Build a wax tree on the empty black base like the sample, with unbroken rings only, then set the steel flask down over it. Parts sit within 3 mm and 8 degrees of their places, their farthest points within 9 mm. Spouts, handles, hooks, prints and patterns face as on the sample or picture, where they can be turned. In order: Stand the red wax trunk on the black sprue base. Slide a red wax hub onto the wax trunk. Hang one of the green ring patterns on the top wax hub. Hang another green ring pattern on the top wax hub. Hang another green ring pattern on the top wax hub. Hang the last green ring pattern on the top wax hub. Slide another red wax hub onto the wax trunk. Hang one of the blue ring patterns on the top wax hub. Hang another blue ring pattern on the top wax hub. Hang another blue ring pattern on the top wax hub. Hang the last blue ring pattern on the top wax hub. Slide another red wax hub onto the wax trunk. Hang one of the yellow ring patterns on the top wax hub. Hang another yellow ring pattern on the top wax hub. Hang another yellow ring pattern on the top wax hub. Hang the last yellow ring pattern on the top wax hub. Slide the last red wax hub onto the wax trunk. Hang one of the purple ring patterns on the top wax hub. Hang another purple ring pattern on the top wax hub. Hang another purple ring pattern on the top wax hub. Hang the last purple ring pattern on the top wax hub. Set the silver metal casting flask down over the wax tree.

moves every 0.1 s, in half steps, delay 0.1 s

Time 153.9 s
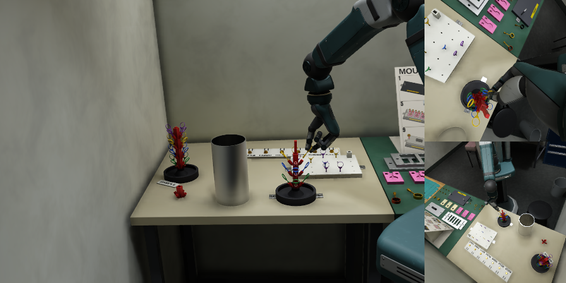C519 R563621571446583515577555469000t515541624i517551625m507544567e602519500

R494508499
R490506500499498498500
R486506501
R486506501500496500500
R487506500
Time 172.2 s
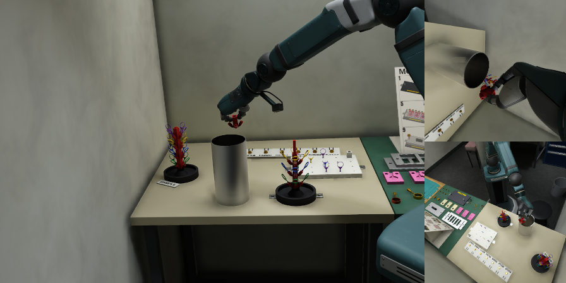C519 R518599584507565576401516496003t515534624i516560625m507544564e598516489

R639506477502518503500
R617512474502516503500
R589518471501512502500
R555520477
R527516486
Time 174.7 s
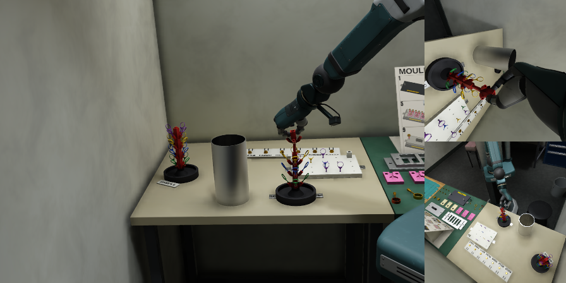C519 R550608572520570569402520508003t515534624i516560625m507544564e610511479

R502512499501504504500
R503516500502504506500t502505499i500496499
R503516500503504508500
R504518499503504508500
R504518499503504508500
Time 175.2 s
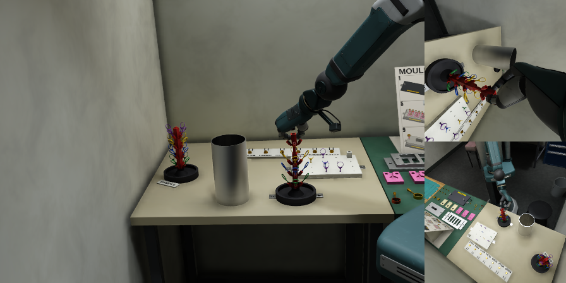C519 R551612572518570569402514512003t516534624i516560625m507544564e609511480

R503520500508500504500
R502520499511494501500
R502520499512494499500
R502516499507496499500
hold
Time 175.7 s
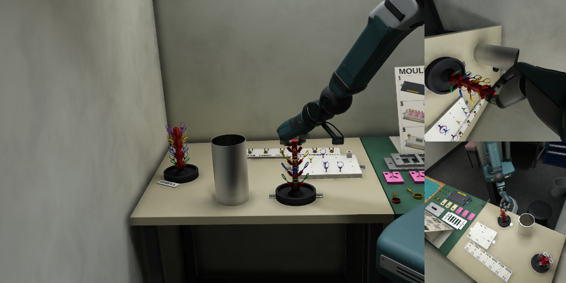C519 R551617572516565575401512510003t517534624i516560625m507544564e607512483

hold
R500500500
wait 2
Rt499502499i500498499
Rt501500500i500500501
Rt500498500i500502500
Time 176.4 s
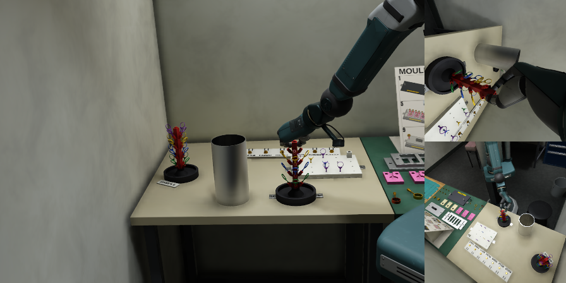C519 R551617572515564575401512510003t517534624i515561625m507544564e607512483

Rt500497500i500503500
hold
Rt500497500i500501500m500500502
R499496493500498500500t499498500i500501500
R496486482500496500500t499498500m500499507
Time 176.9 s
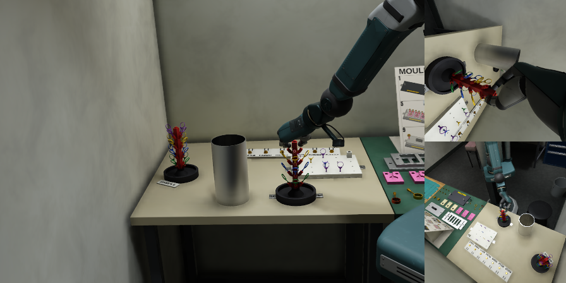C519 R551617571515564575401512510009t517530624i516564625m507544566e607512483

R498474471
R500464464497498502500m500501504
R515464478489512511500i499501500m500500502
R537472501476532521500m500500502
R553488532466552532500t499504500i500496500m500500503
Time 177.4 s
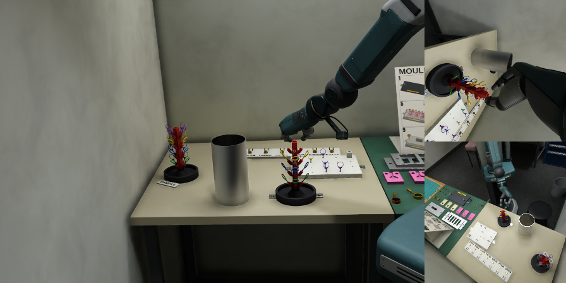C519 R556609566517574565402503522010t516529624i515565625m507543573e613510474

R562508556460564537500i500496500
R561528571460570539500t499501500i500498500
R555544579463570540500t500503499i500497499m500500499
R549554581465570540500t500501500i500499500m499500500
R547560582468570540500t500502500i500497500m500500499
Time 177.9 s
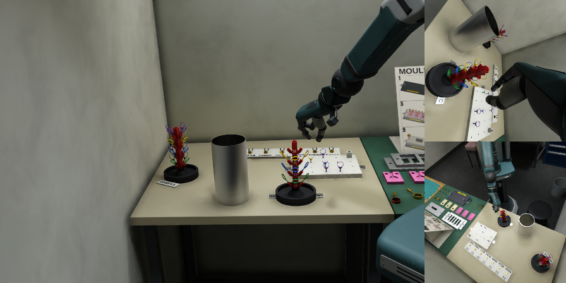C519 R568618581516595528430491571004t515533624i516561625m506544574e610513487

R547562582470570539500t501504499i501496499m500500497
R549560581473570539500t500498500i500501500m500500501
R549562578474570538500t500502500i500498500m500500501
R550564576476568537500t500503499i500496499m500500498
R541568562482556529500
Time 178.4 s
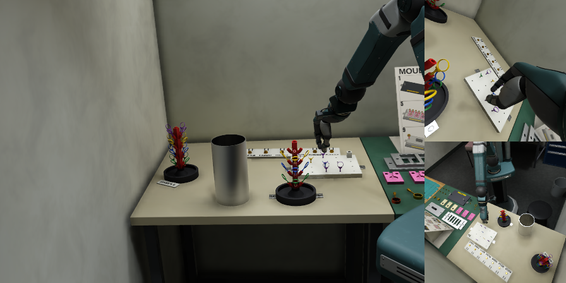C519 R579635602486599499493500600000t516536623i516556624m506544572e608523509

R528570539489536519500t500497501i500504501m500500501
R515566519496518508500
R508552507500506503500i499505501
R504534502m500500501
hold
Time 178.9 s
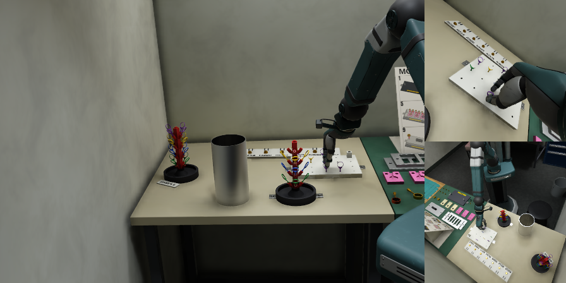C519 R581648605480598497504504600004t515533624i516561625m506544574e608531520

hold
hold
R500500500
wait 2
Rt500505500i501497500
hold
Ri500496500
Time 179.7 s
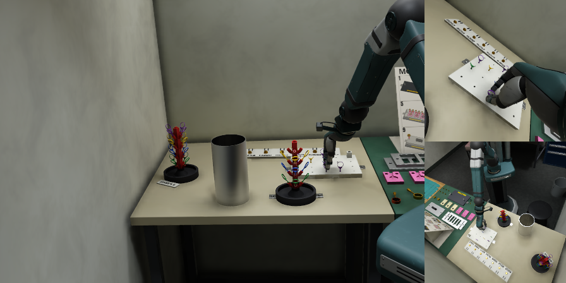C519 R581648605480598498504503600000t515536624i516559625m507544574e608531520

Rt500504500i500497500
Rt500504500i500496500
Rt499504500i500496500
Rt499504500i500496500
Rt500502500
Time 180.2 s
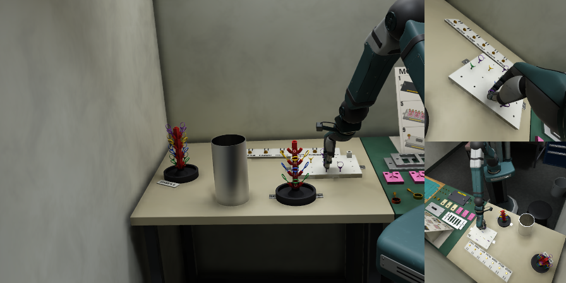C519 R581648605480598498504503600000t515541625i516554626m507544574e608531520

R500492500t501505499i501496499m500500499
R500480500i501496498m500500497
R499458498i501496499
R499432498m500500497
R489418493491504502500m500500497
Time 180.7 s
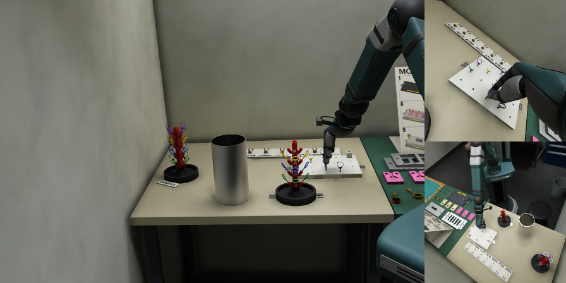C519 R581640605480598498504503600000t515542625i517553626m507544571e609527516

R473420485481508505500t500505498m500500497
R454426478469514506500
R441428467461520508500
R433428461457524506500m500500499
R429430459456524502500
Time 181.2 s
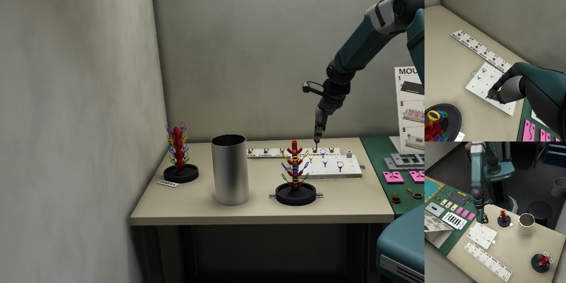C519 R569621598473593475517530594000t515543624i517553626m507544568e606523508

R431436461458524498500
R435442462461522495500
R446462464469518494500
R463492466479510493500
R479514471489504496500
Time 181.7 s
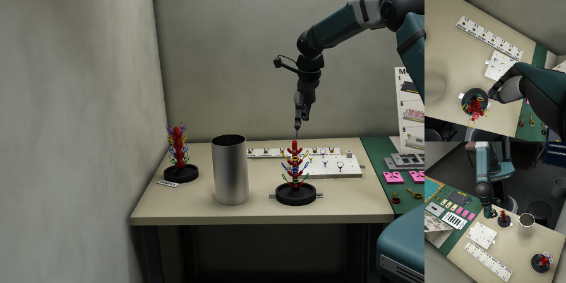C519 R555609587470583454533554577000t515543624i517553626m507544567e600525510

R490520477496500498500
R496516488
R499508496500498500500
hold
hold
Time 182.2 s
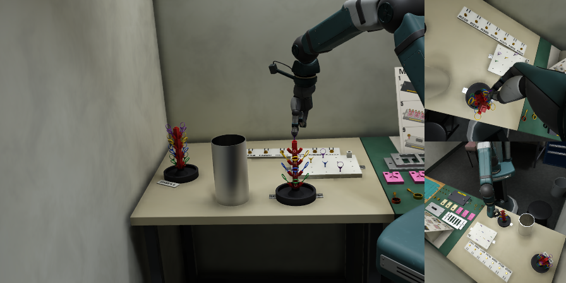C519 R554612584471583452533556576000t515543624i517553626m507544567e599525509

hold
R500504497503500500500
R501506494504500502500
R499508493504500502500
R499508493
R497508490500498500500
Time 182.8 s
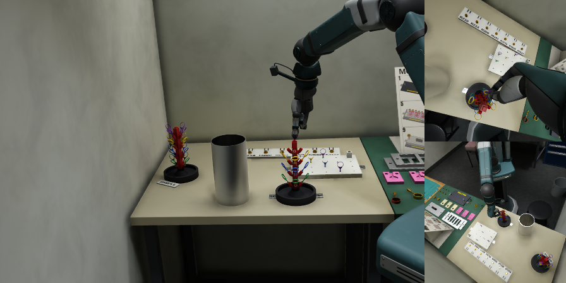C519 R554614583470583454532554577000t515543624i517553626m507544567e600524508

R494506487
R493506485500498500500
R493506485500498500500
R496508488500498500500
R498510491500498500500
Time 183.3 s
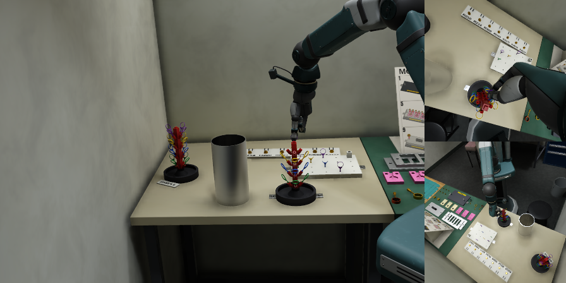C519 R552615580471583453531554578000t515543624i517552626m507544567e599523506

R498508494
hold
hold
hold
R502502503501508502500
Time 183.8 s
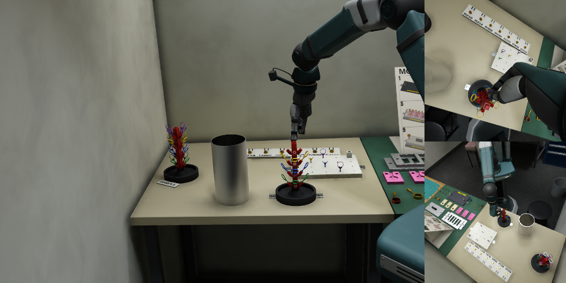C519 R552615579471584454531554578000t515543624i517553626m507544567e599523506

R503502508502516503500
R504502512502514503500
R504502512t501502500i500497499m500500502
R503502508500502500500t501500500i500499499m500500504
Rt501493500i499506500m500500505
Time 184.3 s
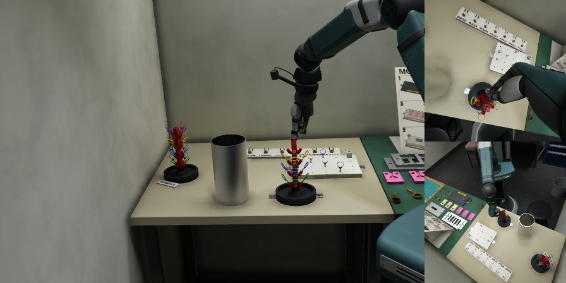C519 R553616581466584457536554576000t514542624i517552625m507544569e600523506

Rt501491500i499509500m500500504
Ri499507500
Rt500495500m500500502
hold
hold
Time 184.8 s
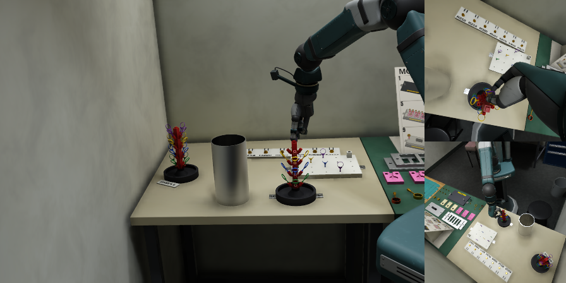C519 R553616581466584457536554576003t515533624i516560625m507544574e600523506

hold
R500498503
R501492507
R502478516500502500500
R505464526
R516470533504498502500
R530488535510492503500
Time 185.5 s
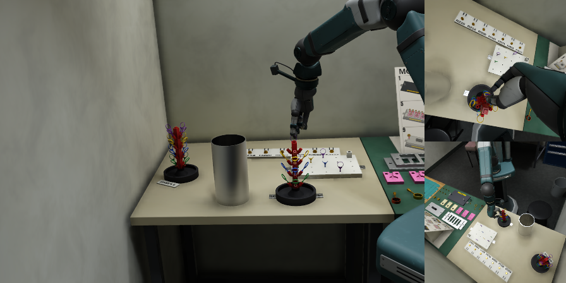C519 R554611585465584458537554576003t515533624i516560625m507544574e601524508

R550518532518484504500
R566544529527476502500
R578558530532470498500
R583562534535470496500
R584566533535470493500
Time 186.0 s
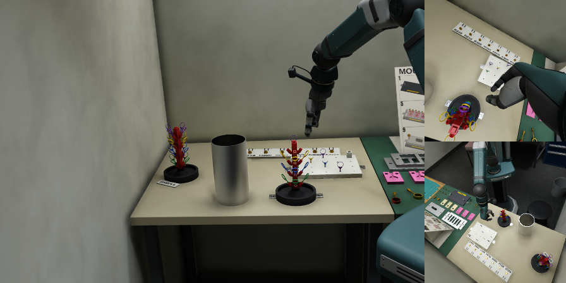C519 R569619594472591470520537591003t515533624i516560625m507544574e607522508

R583568531534470488500
R582570530534472486500
R575570527533476484500
R555570518523482487500
R531568511514490492500
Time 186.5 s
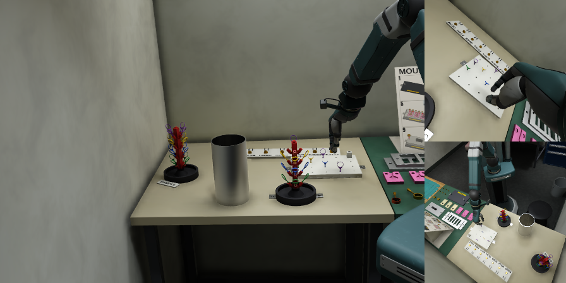C519 R589637603488599493500507600003t515533624i516560625m507544574e611526514

R515558506
R507542502
R503522500
hold
R500500500
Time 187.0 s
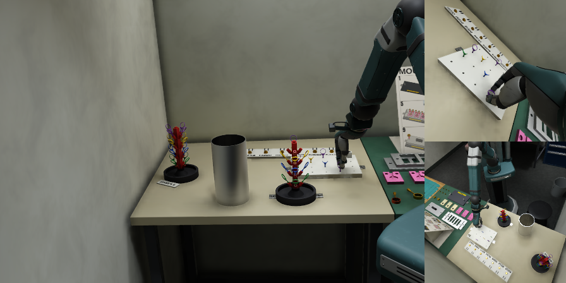C519 R592648604490599496497503600003t515533624i516560625m507544574e611530519

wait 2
Rt500504500i500496500
hold
Rt500504500i500495500
Rt500504500i501495500
Ri501495500
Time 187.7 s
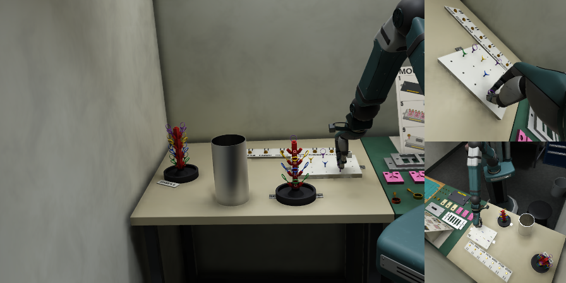C519 R592648604490599496497504600000t515537624i516556626m507544574e611530519

Rt500504500i501495500
R500494500t500504500
R500482500t500502500i500498500
R500460500t501505498i501494498m500500498
R499438498t500505498i501493498m500500497
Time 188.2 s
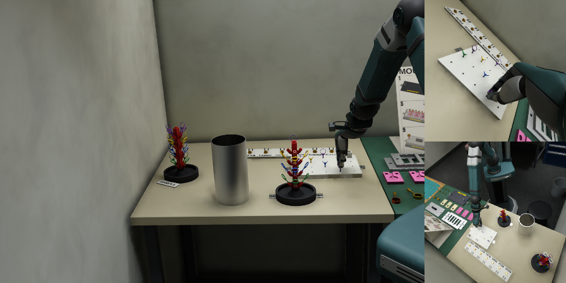C519 R592644604490599496497503600000t515540625i517551626m507544574e612528517

R485426497498492497500i501494498m500500497
R461428490493480491500t500507498m500500497
R432438485488466484500m500500497
R406448478483454478500m500500497
R391452474481444476500t501506499i501494498
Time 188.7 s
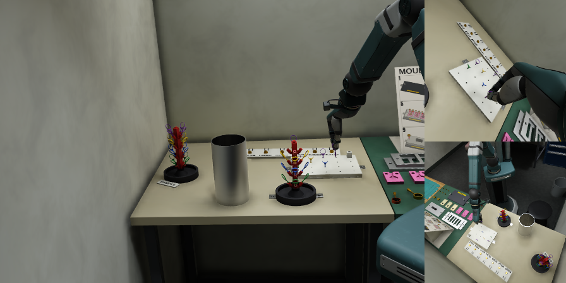C519 R583629601499599489481510598000t515541624i517550625m507544569e608523509

R384450472480440475500
R383450468479440476500m500500499
R383454465480440478500
R385456458480438478500
R391458446480438478500
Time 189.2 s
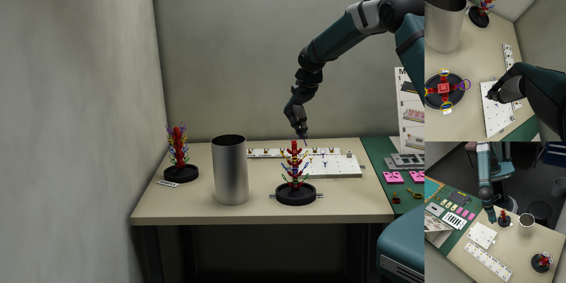C519 R555616593529594480439534571000t515541625i517551625m507544567e596527511

R408462435481440479500
R429468426482446481500
R458484431486460486500
R486506450490476490500
R506520472493488495500
